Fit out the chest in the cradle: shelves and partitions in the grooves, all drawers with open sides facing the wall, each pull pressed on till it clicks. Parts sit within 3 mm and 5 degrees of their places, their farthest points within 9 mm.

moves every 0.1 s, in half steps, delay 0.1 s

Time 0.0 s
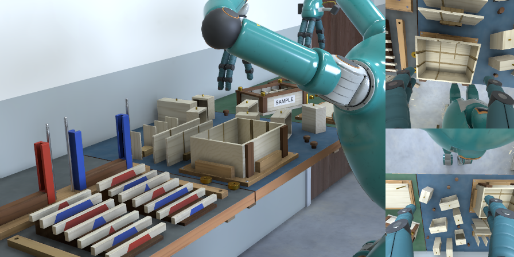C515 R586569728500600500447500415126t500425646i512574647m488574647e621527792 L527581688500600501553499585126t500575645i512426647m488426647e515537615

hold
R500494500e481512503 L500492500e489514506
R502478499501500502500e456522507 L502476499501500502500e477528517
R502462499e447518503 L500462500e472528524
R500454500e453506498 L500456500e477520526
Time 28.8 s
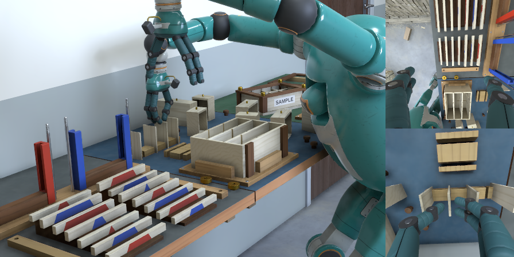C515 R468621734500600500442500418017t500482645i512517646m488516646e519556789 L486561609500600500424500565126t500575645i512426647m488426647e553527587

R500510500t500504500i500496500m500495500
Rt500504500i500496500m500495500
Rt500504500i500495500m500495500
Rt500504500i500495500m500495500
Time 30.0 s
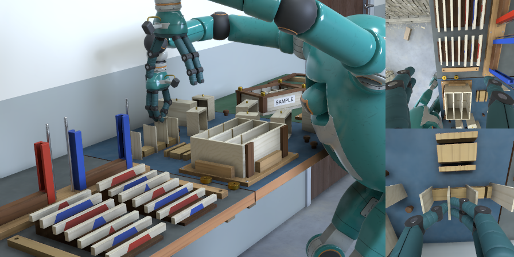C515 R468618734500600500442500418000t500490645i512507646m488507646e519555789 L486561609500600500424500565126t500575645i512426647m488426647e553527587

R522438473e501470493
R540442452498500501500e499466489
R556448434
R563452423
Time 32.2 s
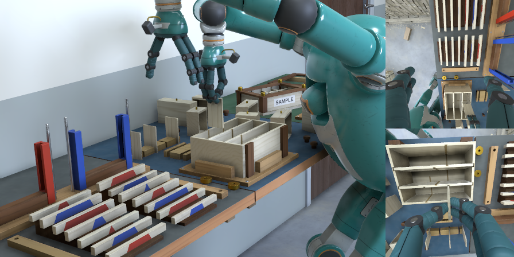C515 R511595684499600497442496419000t500491645i512507646m488507646e512540760 L486561609500600500424500565126t500575645i512426647m488426647e553527587

R500510500
R500508500502498499500
R500508500
R500508500
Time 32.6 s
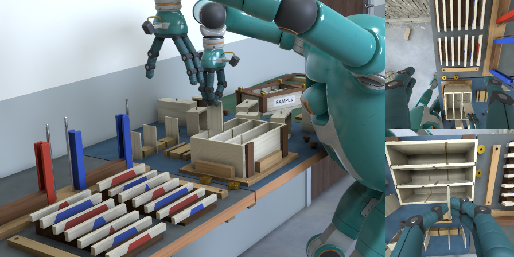C515 R510596684498600498443497418000t500491645i512507646m488507646e512541760 L486561609500600500424500565126t500575645i512426647m488426647e553527587

R500510500
R500510500
R500510500
hold
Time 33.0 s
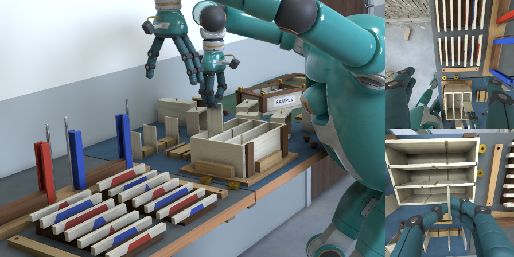C515 R510598684498600498443497418000t500491645i512507646m488507646e512542760 L486561609500600500424500565126t500575645i512426647m488426647e553527587

hold
hold
R500520500t500522488i500484492m500481491e500502500
R500540500t500526484i500480489m500478488
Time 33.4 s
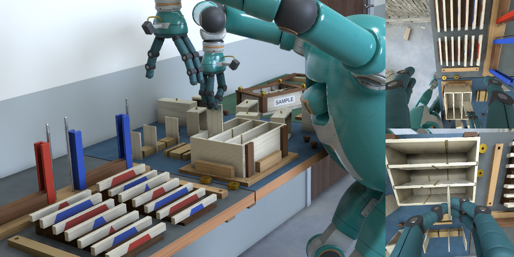C515 R510599684498600498444497418000t500491645i512507646m488507646e512542760 L486561609500600500424500565126t500575645i512426647m488426647e553527587

R500558500t500527483i500479489m500477488
R499566498m500477487
R498566501
R498560501
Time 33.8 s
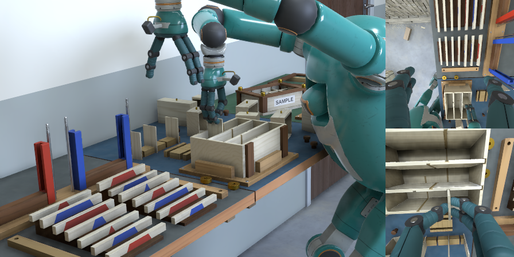C515 R511611684498600498444497417000t500491644i512507646m488506646e510547760 L486561609500600500424500565126t500575645i512426647m488426647e553527588

R498546501
R497532499
R497520499
R497514499
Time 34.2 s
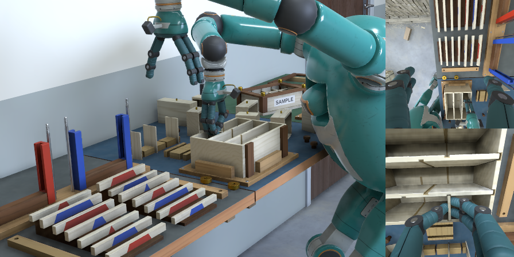C515 R511619684498600498444497417000t500491644i512507646m488506646e509552760 L486561609500600500424500565126t500575645i512426647m488426647e553527588

R497512499
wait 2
R497508499t500514493i500489495m500488495
R497504499t500501500i500499500m500499500
R498502501t500499500i500501500m500501500
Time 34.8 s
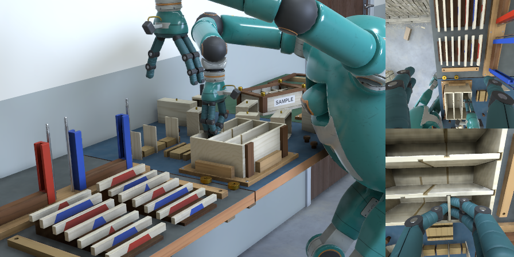C515 R511619684498600497444497417000t500490644i512507646m488506646e509553760 L486561609500600500424500565126t500575645i512426647m488426647e553527588

R498502501t500498500i500503500m500503500
R498500501t500497500i500504500m500504500
R499496498t500492500i500509500m500510500
R499482498t500488500i500512500m500512500
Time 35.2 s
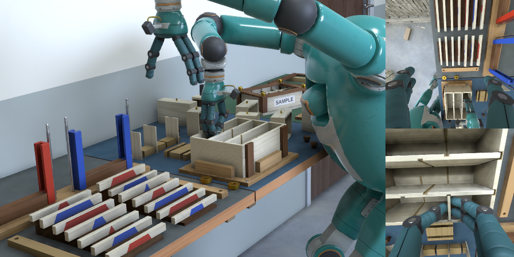C515 R510619684499600498444497417007t500487645i512511646m488510646e509553760 L486561609500600500424500565126t500575645i512426647m488426647e553527588

R500470500t500492500m500510500e504476500
R499464503t500496501i500506501
R492466506502500499500
R471472522
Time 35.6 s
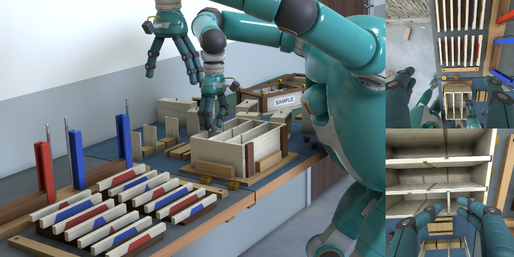C515 R510613684498600498444497417027t500477645i512521646m488521646e510549760 L486561609500600500424500565126t500575645i512426647m488426647e553527588

R451482540504502498500
R432490554
R422496562501500497500
R416498567
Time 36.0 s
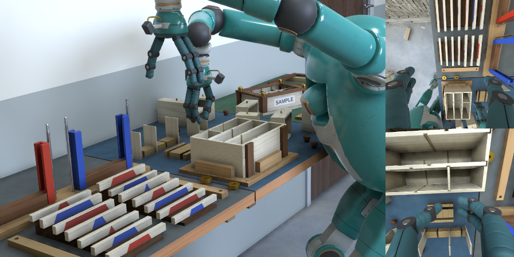C515 R498609693500600500443499418028t500477646i512522647m488522646e511548766 L486561609500600500424500565126t500575645i512426647m488426647e553527588

R416500567
R415504566e509502529
R417506565
R418508564
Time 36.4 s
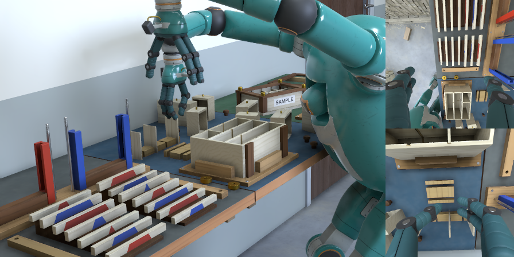C515 R480610707500600500443500418028t500477646i512522647m488522646e513550774 L486561609500600500424500565126t500575645i512426647m488426647e553527587

R420512563500502500500
R430512555
R445514545
R463514529
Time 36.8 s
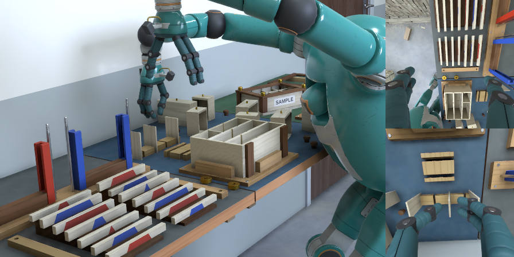C515 R464612720501600499442500418028t500477646i512522647m488522646e514552776 L486561609500600500424500565126t500575645i512426647m488426647e553527587

R479514516
hold
R498504501
hold
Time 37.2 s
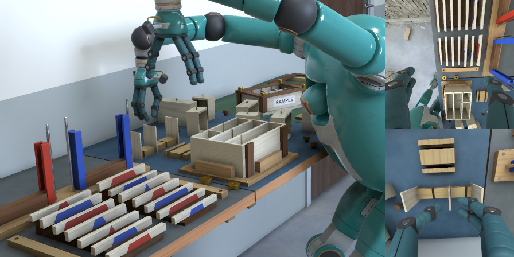C515 R460614723500600500442500418028t500477646i512522647m488522646e513554776 L486561609500600500424500565126t500575645i512426647m488426647e553527587

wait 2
R500508500t500505500i500494500m500496501
R500520500
R500532500t500506500i500494500m500495500
R498538501t500506500i500494500m500494500
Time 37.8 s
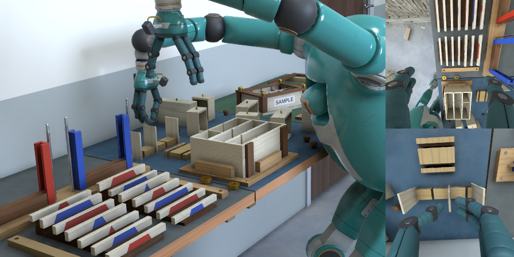C515 R460617723500600500442500418020t500481646i512517647m488519647e513555776 L486561609500600500424500565126t500575645i512426647m488426647e553527587

R498532501t500505500i500494500m500494500e501508502
R499520498t500505500i500494500m500494500
R501508497t500505500i500494500m500494500
Rt500505500i500494500m500494500
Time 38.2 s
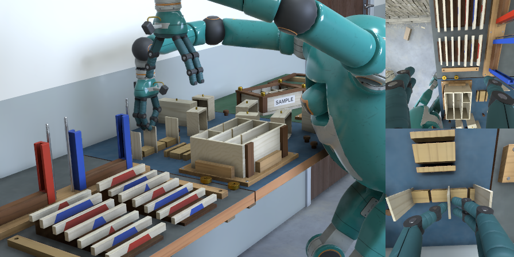C515 R460623723500600500443500418006t500488646i512511647m488512647e513557776 L486561609500600500424500565126t500575645i512426647m488426647e553527588

Rt500505500i500494500m500494500
Rt500504498i500496498m500496498
Rt500512494i500491495m500491495
Rt500519489i500485492m500486492
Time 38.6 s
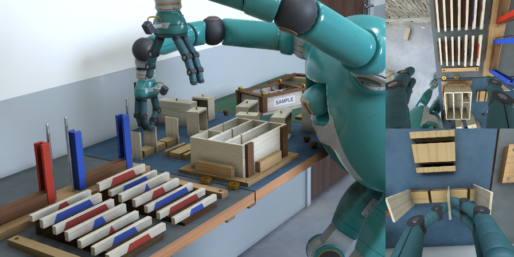C515 R460623723500600500442500418001t500490646i512508647m488508647e513558776 L486561609500600500424500565126t500575645i512426647m488426647e553527588

Rt500521488i500484492m500485492
R500496500i500483492m500484493
R500482500
R500464500
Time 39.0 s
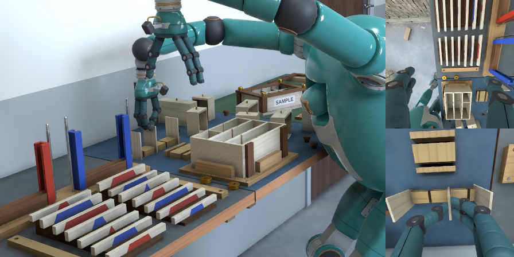C515 R460623723500600500442500418000t500491645i512508647m488508646e513558776 L486561609500600500424500565126t500575645i512426647m488426647e553527588

R504446500
R512432496
R531428481
R556434468500500500500
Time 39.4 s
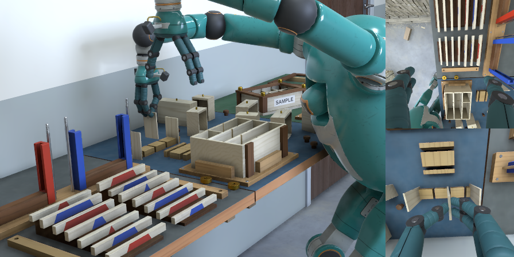C515 R462610722500600500442500418000t500491645i512507647m488508647e513553776 L486561609500600500424500565126t500575645i512426647m488426647e553527588

R574446456e513462511
R585456451498500501500
R592464447
R593472444
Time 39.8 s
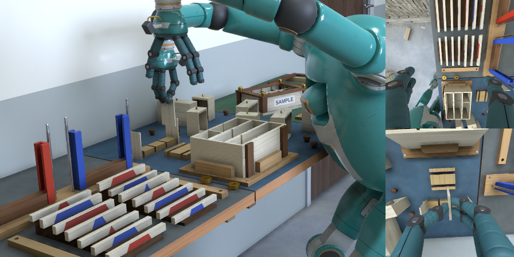C515 R478599713499600499442498418000t500491645i512507647m488508647e516546778 L486561609500600500424500565126t500575645i512426647m488426647e553527587

R593478444500500500500
R594482443498500501500
R597484444e498478474
R597488444e496474463
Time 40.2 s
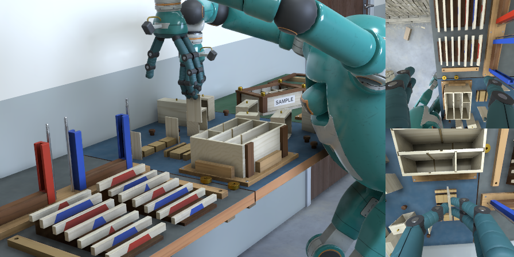C515 R498594701498600498442497418000t500491645i512507647m488508647e516542775 L486561609500600500424500565126t500575645i512426647m488426647e553527588

R594492443
R593496444497500499500
R582500450
R567504460
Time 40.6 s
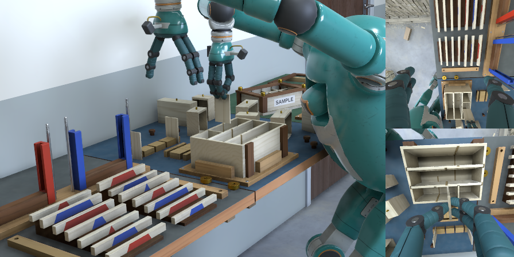C515 R519593689498600497442496418000t500491645i512507647m488508647e514537766 L486561609500600500424500565126t500575645i512426647m488426647e553527588

R545508474500500500500
R526510484
R510506493
hold
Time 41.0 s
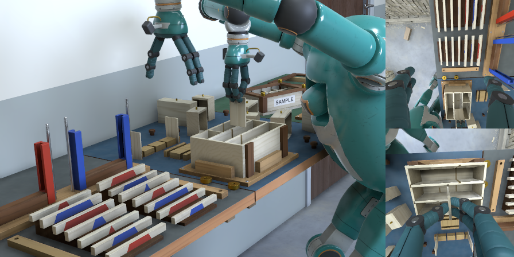C515 R527594683498600497442496418000t500491645i512507647m488508647e514536759 L486561609500600500424500565126t500575645i512426647m488426647e553527588

hold
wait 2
R501504502497502499500
R501508502496502500500
R501510502496502500500
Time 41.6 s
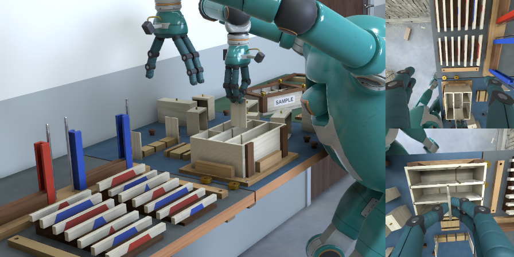C515 R527595683498600496442495419000t500491645i512507647m488508647e513536759 L486561609500600500424500565126t500575645i512426647m488426647e553527588

R500510500496502500500
R500508500
R500508500
R500510500
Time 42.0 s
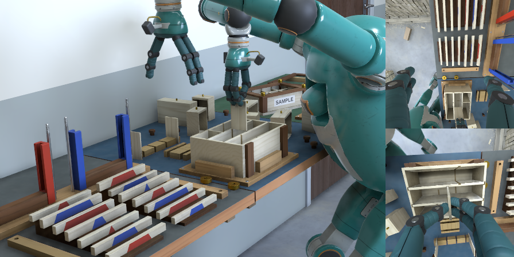C515 R528597684498600493441493420000t500491645i512507647m488508647e513538761 L486561609500600500424500565126t500575645i512426647m488426647e553527588

R500512500
R500508500
R500504500
hold
